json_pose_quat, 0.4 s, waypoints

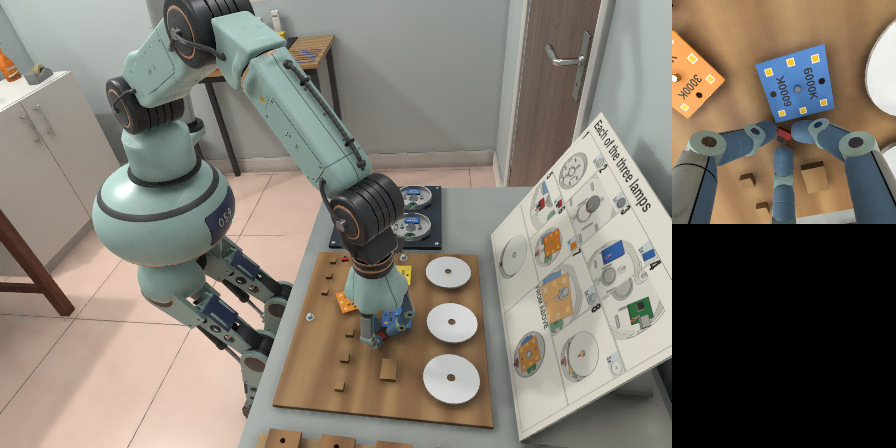R 492 -333 27, 0 0 -100, 71 -70 -1, 17, tips 0 -16 147, 14 8 146, -14 8 147. Base. Camera 596 -784 617, -25 75 -61, 97 20 -14
{"arm": {"position": [0.492, -0.333, 0.027], "rotation": [0.003, -0.922, -0.387, 0.001], "gripper": 0.017, "thumb": [0.000, -0.016, 0.147], "index": [0.014, 0.008, 0.146], "middle": [-0.014, 0.008, 0.147]}, "base": [0.000, 0.000, 0.000]}

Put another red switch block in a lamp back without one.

{"arm": {"position": [0.492, -0.333, 0.021], "index": [0.014, 0.008, 0.147], "middle": [-0.015, 0.008, 0.147]}}
